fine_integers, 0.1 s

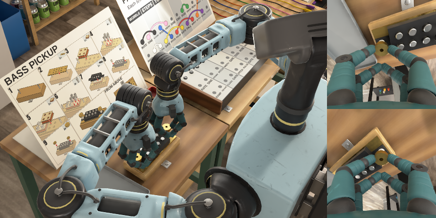R 380 -66 73, -10 7 -99, -60 -80 0, 18, tips 18 -17 130, 19 17 131, -19 4 127, -19 -6 127. L 377 65 73, -8 3 -100, -30 -95 0, 18, tips 19 17 130, 19 -17 131, -19 -5 127, -19 5 127. Base. Camera -73 584 1016, 40 -55 -73, -80 -60 1
38044,-6622,7331,-29442,9727,1753,1779,1798,-1707,13008,1857,1691,13064,-1857,433,12670,-1857,-613,12686,37675,6484,7289,-30887,4703,1319,1843,1879,1734,13039,1857,-1729,13122,-1857,-496,12679,-1857,532,12661,0,0,0

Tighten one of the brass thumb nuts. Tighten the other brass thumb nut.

38498,-6217,7483,-27364,14112,1757,298,1898,-607,12708,1757,-108,12364,-1857,-67,12470,-1857,-13,12486,37995,6884,7340,-29717,9460,991,329,1871,-480,12036,1857,1684,11213,-1857,1413,11469,-1857,-1371,11458,1,8,0
